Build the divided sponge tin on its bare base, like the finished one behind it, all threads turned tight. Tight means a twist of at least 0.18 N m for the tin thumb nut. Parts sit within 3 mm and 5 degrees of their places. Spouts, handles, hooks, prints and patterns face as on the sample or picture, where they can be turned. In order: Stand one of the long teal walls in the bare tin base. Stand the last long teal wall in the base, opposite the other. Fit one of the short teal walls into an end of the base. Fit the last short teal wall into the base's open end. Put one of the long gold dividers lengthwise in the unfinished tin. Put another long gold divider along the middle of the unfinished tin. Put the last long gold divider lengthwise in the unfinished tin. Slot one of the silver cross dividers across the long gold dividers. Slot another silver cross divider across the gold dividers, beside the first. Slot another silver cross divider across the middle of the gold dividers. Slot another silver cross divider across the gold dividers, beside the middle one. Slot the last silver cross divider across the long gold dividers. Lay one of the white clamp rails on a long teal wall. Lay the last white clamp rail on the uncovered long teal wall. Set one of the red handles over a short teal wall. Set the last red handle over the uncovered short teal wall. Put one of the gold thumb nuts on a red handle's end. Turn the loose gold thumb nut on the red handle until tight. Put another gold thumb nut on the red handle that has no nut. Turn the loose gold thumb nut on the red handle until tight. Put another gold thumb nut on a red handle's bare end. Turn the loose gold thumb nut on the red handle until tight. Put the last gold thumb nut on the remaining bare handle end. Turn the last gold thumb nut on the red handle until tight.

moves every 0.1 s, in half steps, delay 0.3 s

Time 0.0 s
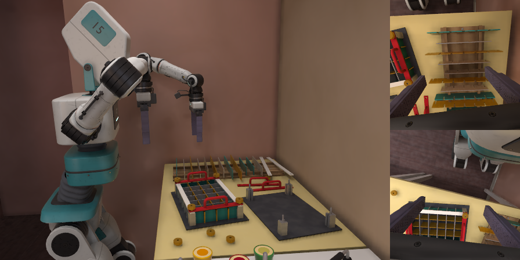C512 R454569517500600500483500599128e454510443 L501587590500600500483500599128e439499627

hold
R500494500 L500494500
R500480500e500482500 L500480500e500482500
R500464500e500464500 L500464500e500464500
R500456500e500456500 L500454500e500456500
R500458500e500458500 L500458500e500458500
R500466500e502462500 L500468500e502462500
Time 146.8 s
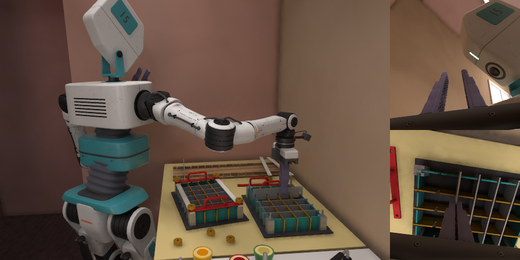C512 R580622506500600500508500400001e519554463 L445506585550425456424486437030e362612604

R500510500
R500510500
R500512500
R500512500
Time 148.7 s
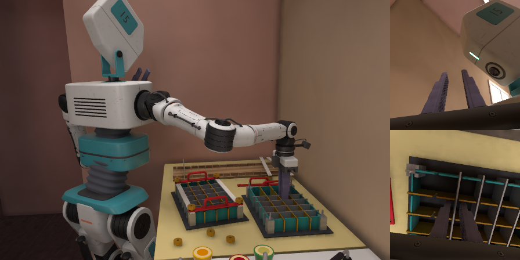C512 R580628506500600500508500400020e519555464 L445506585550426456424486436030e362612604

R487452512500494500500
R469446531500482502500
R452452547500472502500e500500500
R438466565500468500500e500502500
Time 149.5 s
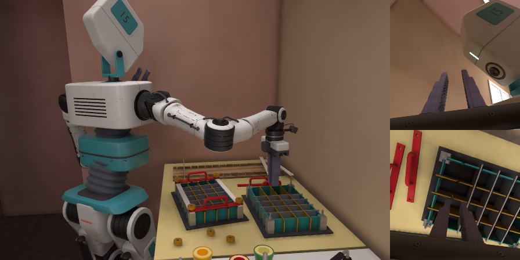C512 R569615518500600500529500404020e518554463 L445506585550425456424486437030e363612604

R425500577502468500500e528484524
R423500576502468502500e535476529
R423500576502466502500e542474543
R425500577502466502500e547470552
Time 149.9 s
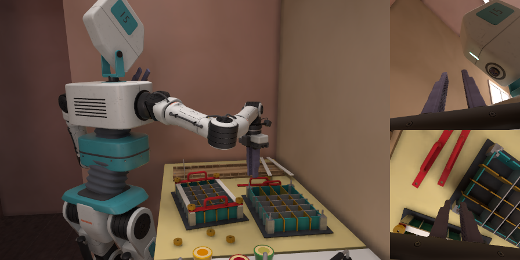C512 R550613537501600499554499416020e523552467 L445506585550425456424486437030e362612604

R425500577502468502500
R424500574502468502500
R423500576502468500500
R425500577502468500500
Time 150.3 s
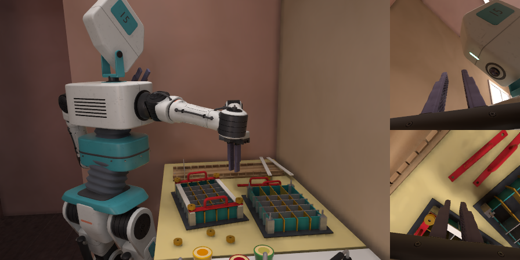C512 R536613551500600499571499430020e534544478 L445506585550425456424486437030e363612604

R425500577502466502500e536448613
R425500577502466502500e526446622
R425500577502468500500e515456626
R425502577502468500500e503466627
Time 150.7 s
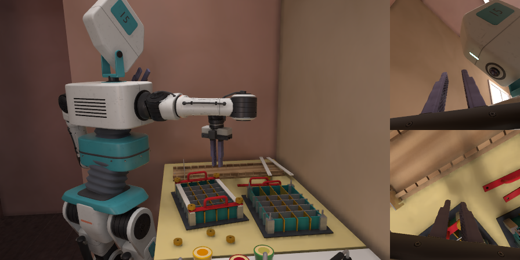C512 R519613567501600499586499450020e543533501 L445506585550425456424486436030e362612604

R425502579502468502500e491474627
R425502579502468502500e479478624
R428506575502468502500e470486616
R433510570502466500500
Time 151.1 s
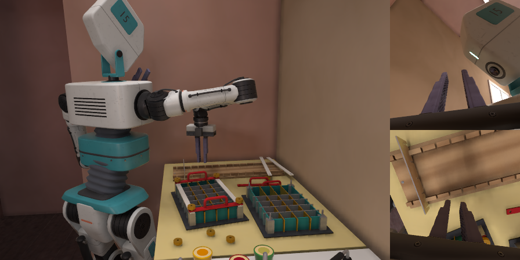C512 R503614584501600499596499473020e544525530 L445506585550425456424486437030e362612603

R446516556502470500500
R466524536502478500500
R484520517502486502500
R497510505
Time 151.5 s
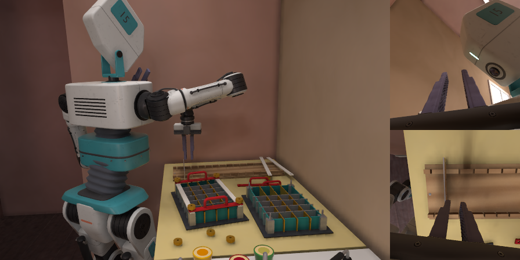C512 R487616599501600499600499498020e537523553 L445506585550425456424486437030e363612604

R500502502502498500500
hold
hold
R502510500
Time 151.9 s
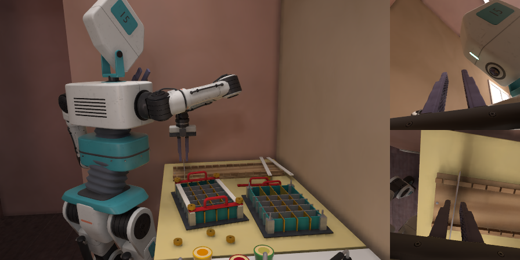C512 R484619603500600500600500506020e536525556 L445506585550425456424486437030e362612604

R502522498
R500532500
R500534500
R500526500
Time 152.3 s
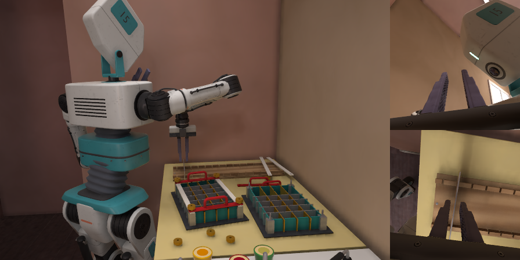C512 R484621603500600500600500507020e536526556 L445506585550426456424486436030e362612604

R500516500
R500508500
hold
hold
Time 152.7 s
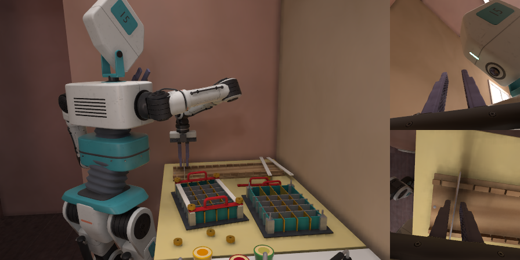C512 R484627603500600500600500507020e536530558 L445506585550426456424486436030e362612604

R500498500500500500480
hold
R500500500
hold
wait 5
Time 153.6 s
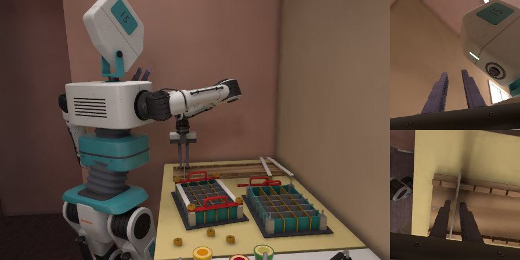C512 R484627603500600500600500507020e536530558 L445506585550426456424486436030e362612604

hold
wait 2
R500478500
R500454500
R503428496500506500500e502456480
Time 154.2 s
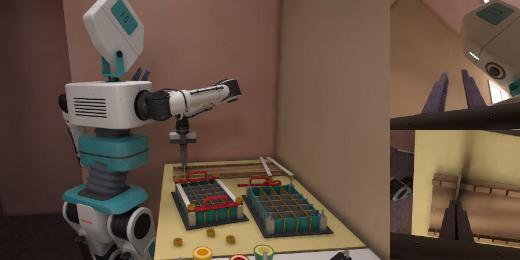C512 R484627603500600500600500507001e536530558 L445506585550425456424486437030e362612604

R513414488500514500500
R535418470500524500500
R555434450498530500500
R570456437498532500500
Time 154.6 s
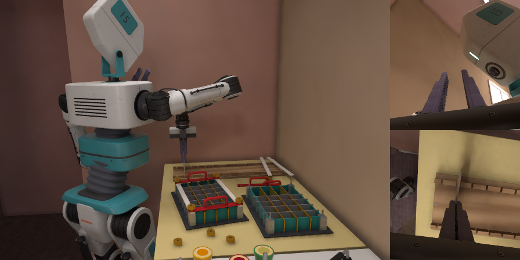C512 R485616602500600501600500503001e537522552 L445506585550425456424486437030e362612604

R577472430500534500500
R582484427500534500500
R583492425498534500500
R583498425498534500500
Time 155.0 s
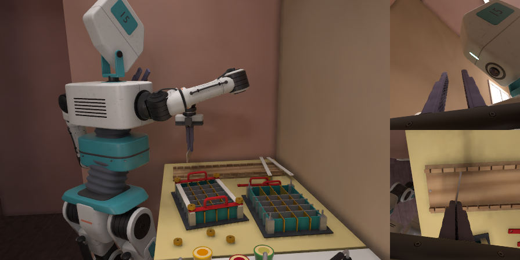C512 R497603591500600501598500481001e544521529 L445506585550426456424486437030e362612604

R584500425498534500500
R584500425498532500500
R584500427498534498500
R584502425496534497500
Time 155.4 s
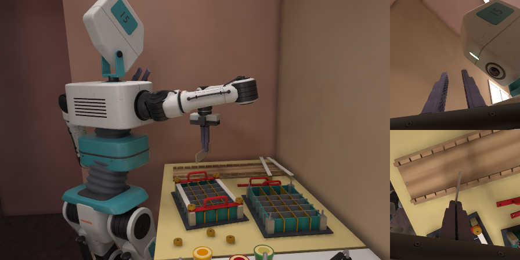C512 R515601575499600501590501456001e543531501 L445506585550426456424486437030e362612604

R584502425496534499500
R584502425498534500500e460550437
R584502425498534498500e462548447
R584502425498534498500e465540460
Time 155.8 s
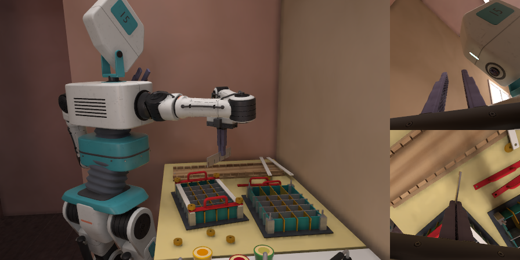C512 R533601559499600501576501435001e536542482 L445506585550426456424486437030e362612604

R585502423496534497500
R584504425498534500500
R586508426498534500500
R586516426498534498500
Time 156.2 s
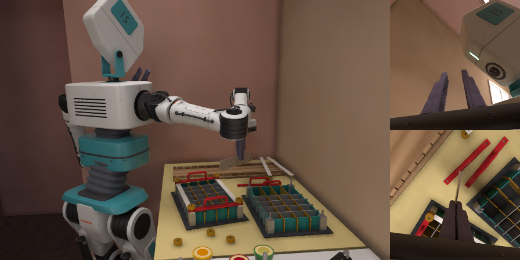C512 R551601543499600501557501418001e528551472 L445506585550426456424486436030e362612604

R582524427498532498500
R574538435496532497500
R562550447496534497500
R540550465498530498500
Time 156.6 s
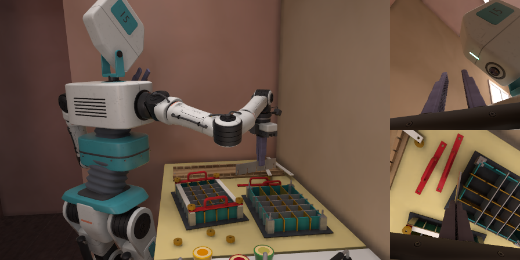C512 R568604527499600501535501406001e524552468 L445506585550426456424486436030e362612604

R520544484498524498500
R507526495498516498500
hold
hold
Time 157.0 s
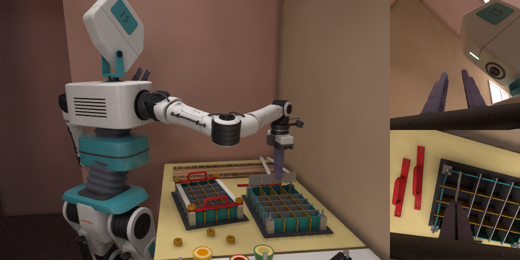C512 R579614517499600501512501401001e523552467 L445506585550426456424486436030e362612604

hold
hold
R502502498500498500500
R500506498e498508500
